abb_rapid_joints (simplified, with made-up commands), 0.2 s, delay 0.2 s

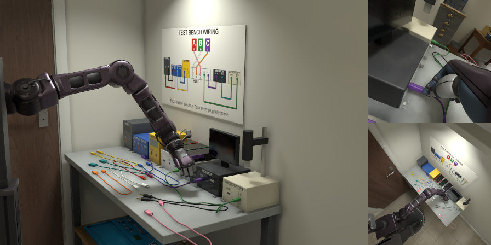R joints 138 67 122 76 -59 32 -28, 53 -697 44, 5 -29 -95, -99 -16 0, 0, tips 6 41 103, 15 37 104, 5 39 54, -9 36 47, -18 35 43. Torso joints 641. Base. Camera -1329 -303 523, 95 -25 -19, -25 -97 0
MoveAbsJ [138.4,67.4,122.3,76.0,-59.3,32.1,-28.2], v10, fine, tool0;
g_MoveTo 0.0;
Set_thumb [6.4,41.2,103.4];
Set_index [14.9,37.4,103.6];
Set_middle [5.1,39.1,53.9];
Set_ring [-8.8,35.9,47.1];
Set_little [-18.3,34.8,42.8];
Set_torso [641.1];
Set_base [0.0,0.0,0.0];

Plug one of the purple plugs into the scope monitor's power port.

MoveAbsJ [138.5,67.7,122.6,75.2,-59.1,32.7,-28.8], v30, fine, tool0;
g_MoveTo 0.3;
Set_thumb [14.5,61.5,94.5];
Set_index [19.0,18.7,92.4];
Set_middle [5.2,37.7,53.6];
Set_ring [-9.0,36.1,46.8];
Set_little [-17.7,34.0,43.7];
Set_base [0.0,0.1,0.0];
